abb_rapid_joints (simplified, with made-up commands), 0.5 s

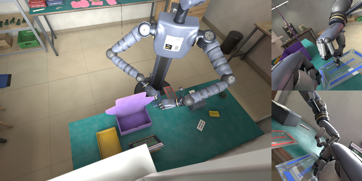R joints 28 50 -70 118 10 -19 42, 416 -37 791, 23 41 -88, 59 66 46, 0, tips 21 44 80, 18 45 124, 6 44 74, -10 41 66, -22 39 60. L joints 64 39 -95 94 119 -25 -50, 472 2 805, -7 -36 -93, -27 90 -33, 0, tips 21 -44 80, 17 -46 124, 6 -44 74, -10 -40 66, -22 -39 60. Torso joints 675. Base. Camera 1010 -158 1784, -54 -5 -84, -18 98 6
T_ROB_R: MoveAbsJ [27.7,49.8,-70.4,117.8,9.9,-19.5,42.0], v10, fine, tool0;
T_ROB_R: g_MoveTo 0.0;
T_ROB_R: Set_thumb [20.8,43.5,80.4];
T_ROB_R: Set_index [17.7,44.9,123.5];
T_ROB_R: Set_middle [6.1,43.7,74.5];
T_ROB_R: Set_ring [-10.2,40.7,66.0];
T_ROB_R: Set_little [-22.2,38.7,59.8];
T_ROB_L: MoveAbsJ [64.1,38.5,-94.9,94.0,118.5,-24.6,-49.9], v10, fine, tool0;
T_ROB_L: g_MoveTo 0.0;
T_ROB_L: Set_thumb [21.5,-43.7,80.5];
T_ROB_L: Set_index [17.5,-46.2,124.0];
T_ROB_L: Set_middle [5.8,-43.7,74.4];
T_ROB_L: Set_ring [-9.9,-40.5,66.2];
T_ROB_L: Set_little [-22.1,-38.7,59.8];
Set_torso [675.1];
Set_base [0.0,0.0,0.0];

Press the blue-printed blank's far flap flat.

T_ROB_R: MoveAbsJ [27.9,49.6,-70.9,117.0,10.2,-19.5,41.9], v20, fine, tool0;
T_ROB_R: Set_thumb [21.4,44.1,80.5];
T_ROB_R: Set_index [16.6,50.3,125.6];
T_ROB_R: Set_middle [6.1,43.5,74.8];
T_ROB_R: Set_ring [-10.3,40.7,65.9];
T_ROB_R: Set_little [-22.5,39.0,59.2];
T_ROB_L: MoveAbsJ [61.6,37.6,-93.7,91.6,119.6,-25.0,-53.2], v40, fine, tool0;
T_ROB_L: Set_thumb [21.5,-43.9,80.6];
T_ROB_L: Set_index [17.5,-48.2,125.0];
T_ROB_L: Set_middle [5.8,-43.7,74.3];
T_ROB_L: Set_ring [-9.9,-40.7,66.6];
T_ROB_L: Set_little [-22.5,-39.0,59.2];
Set_torso [673.4];
Set_base [0.1,0.0,0.0];
